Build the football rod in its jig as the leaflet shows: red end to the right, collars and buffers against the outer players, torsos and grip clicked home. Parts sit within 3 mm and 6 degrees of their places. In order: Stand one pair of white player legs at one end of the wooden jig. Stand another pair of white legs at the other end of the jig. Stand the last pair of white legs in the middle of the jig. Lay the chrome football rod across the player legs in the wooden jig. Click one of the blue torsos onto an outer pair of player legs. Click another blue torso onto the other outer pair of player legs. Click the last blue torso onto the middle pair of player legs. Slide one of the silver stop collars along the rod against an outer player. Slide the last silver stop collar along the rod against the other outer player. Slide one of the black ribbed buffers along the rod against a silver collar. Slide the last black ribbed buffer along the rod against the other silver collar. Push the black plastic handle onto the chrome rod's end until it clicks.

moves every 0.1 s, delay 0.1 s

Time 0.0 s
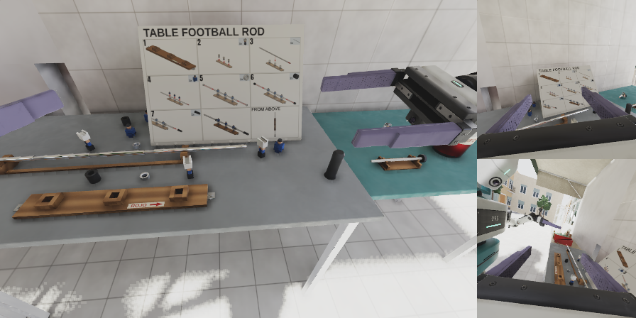C540 R537536322400507496495488599128e606586273 L421532320525507597596489476128e369560197 E490541

hold
R500498500 L500497500
R500491500e500491500 L500491500e500491500
R500482500e500482500 L500483500e500483500
R500476500e500477501 L500477500e499477501
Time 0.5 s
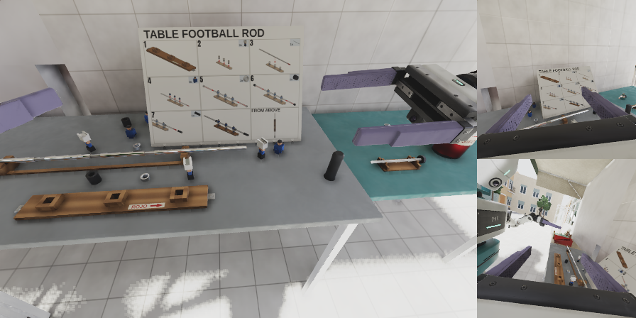C540 R537535322400507496495488599128e606586273 L421531320525507597596489476128e369559197 E490541

R500475500e501477502 L500475500e499476501
R500478500e501479501 L500477500e499478500
R500481500e500481500 L500480500e500480500
R500481500e500481500 L500481500e500481500
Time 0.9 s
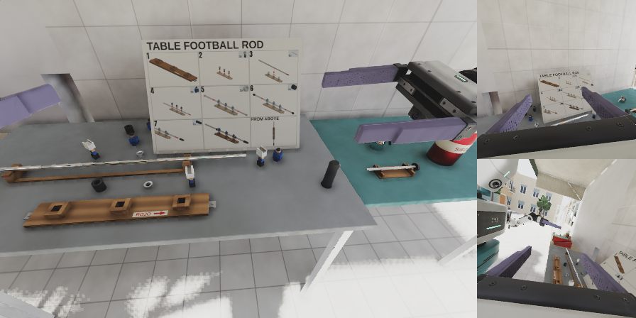C540 R537534322400507496495488599128e606585274 L421530320525507597596489476128e368558198 E490541

R500484500e499483498 L500485500e501484499
R500492500e499489496 L500493500e502491498
hold
L500500500
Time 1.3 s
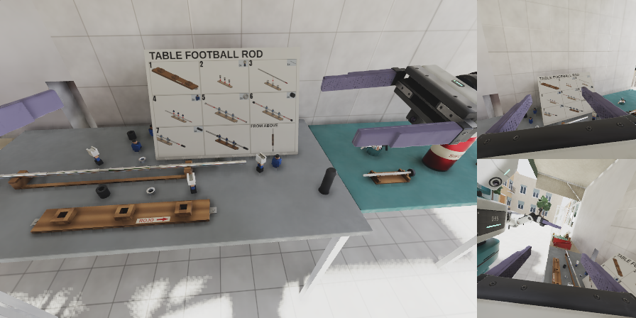C540 R537536322400507496495488599128e606586273 L421532320525507597596489476128e369560197 E490541

hold
hold
hold
E510512
E528531
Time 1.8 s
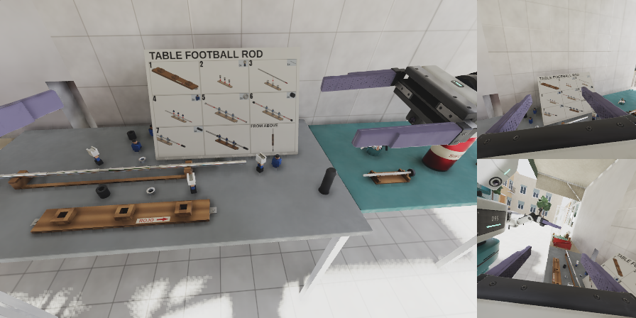C541 R537536322400507496495488599128e606586273 L421531320525507597596489476128e369560198 E490541

E541545
E538542
hold
hold
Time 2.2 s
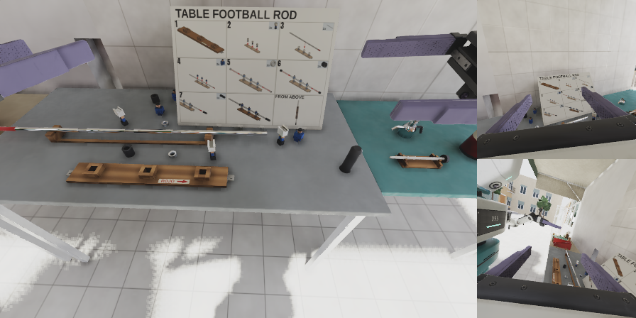C550 R551532317401507511510488599128e612582259 L436528333539507592592489462128e366556220 E499551

hold
hold
hold
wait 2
L502503505499501501500
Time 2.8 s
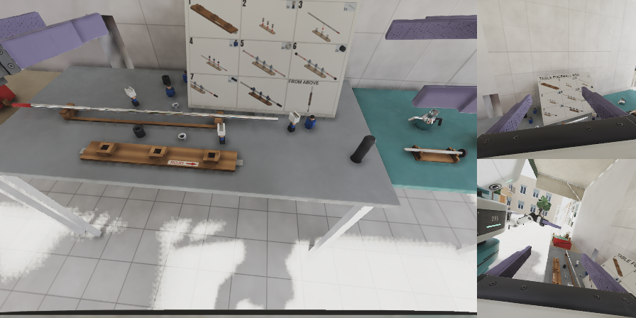C551 R553532316401507513513488598128e612582257 L438527335541507591591489460128e365556223 E500552

L504507511497502503500
L507512518494503505500
L509517523492504506500
L510525525490505508500
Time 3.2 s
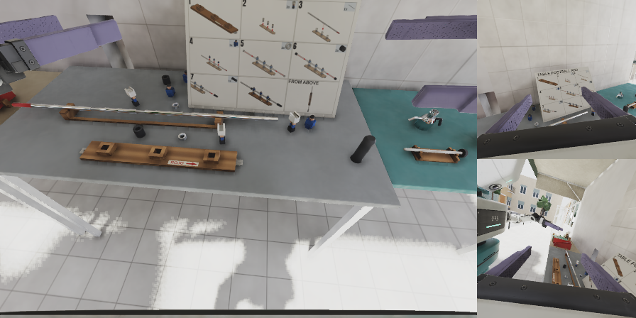C551 R553532316401507514513488598128e612582257 L441533342545517588589492456128e362538229 E500552

L511532523489506510500
L512538516488507510500
L512543508488507510500
L511546500488506510500e517463524
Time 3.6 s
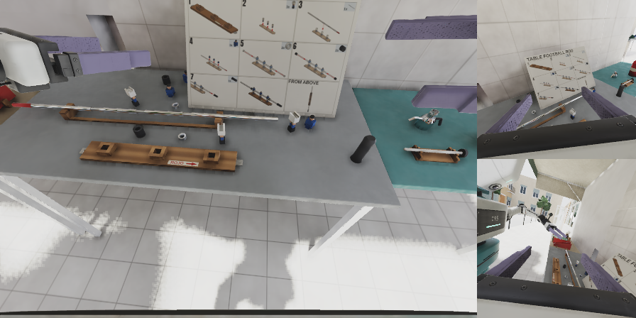C551 R553532316401507514513488598128e612582257 L446549350549539578585496448128e368508239 E500552

L511547494489506510500e517472523
L509546488490505509500e515480520
L508545483490505508500e510490517
L507545478491505508500e504501514
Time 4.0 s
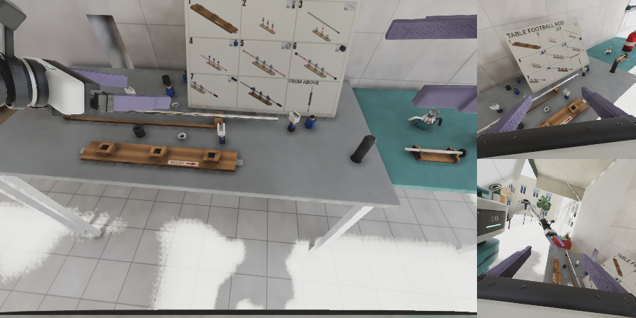C551 R553532316401507514513488598128e612582257 L451570345548558566581499442128e373500248 E500552

L506544475492504507500
L506539476493504505500
L505533480494503505500
L503524486496502504500
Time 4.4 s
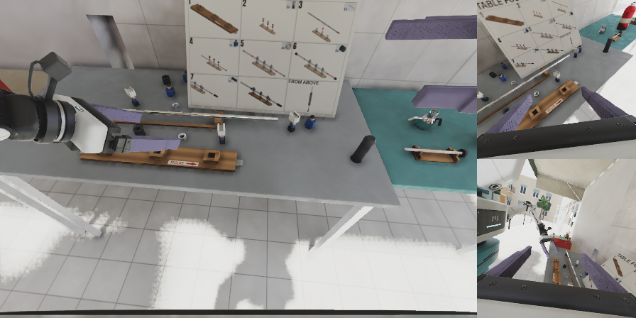C551 R553532316401507513513488598128e612582257 L453587335546569557578500437128e373504253 E500552

L502515491497502502500
L501507495
hold
hold
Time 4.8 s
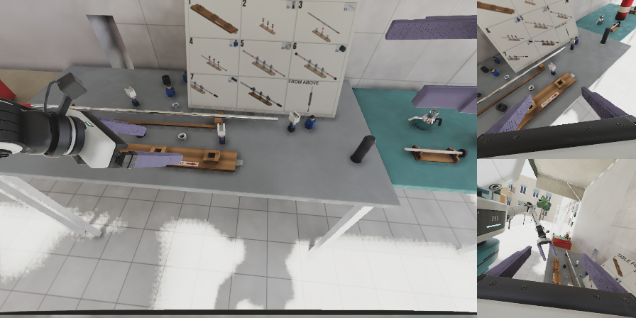C551 R553532316401507513513488598128e612582257 L454591332546571554577500436128e374504254 E500552

B501500500
B509500496
B524500490
B539499484
L501502503 B549499480
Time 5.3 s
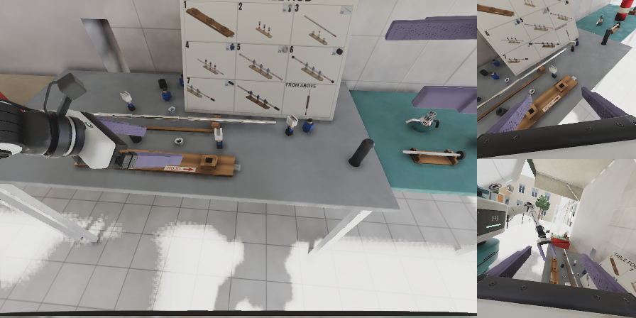C551 R553532316401507514513487598128e612582257 L454591333546571554577500436128e374505255 E500552

B551499479
L501500500 B548499481
L500500499 B538500484
B523500490
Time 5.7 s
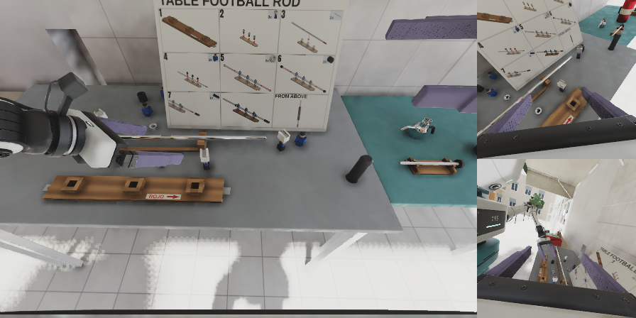C552 R553532316401507513513488598128e612582256 L454591332546571554577499436128e374504254 E500552

B508500496
hold
hold
hold
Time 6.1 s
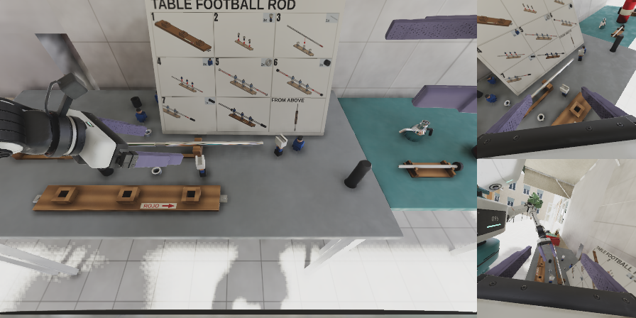C551 R553532316401507513512488598128e612582257 L454591333546571554577500436128e374504255 E500552

hold
hold
R499505502499502499460
R497511506498503498460
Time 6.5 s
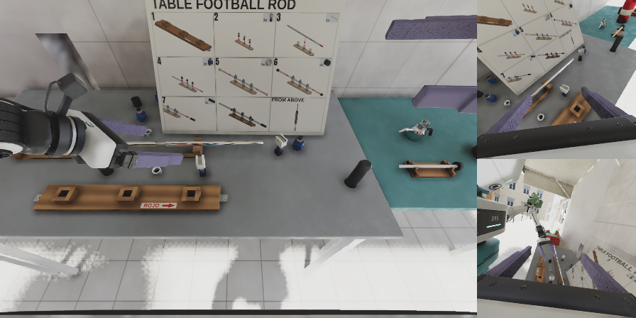C551 R552533317401508515514488598128e612582256 L454591332546571554577500436128e374504255 E500552

R495519512497506496460
R494527516495509495500
R493533519494511494500
R492538522493512492460
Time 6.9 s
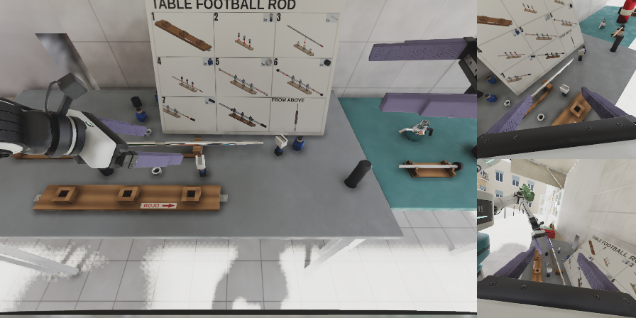C551 R550544323405516526525494597088e612585252 L454591332546571554577500436128e374504255 E500552

R491540524493513492466
R491540524493513492500
R492541523493513492500e498505493
R493541522493513492500e497505495
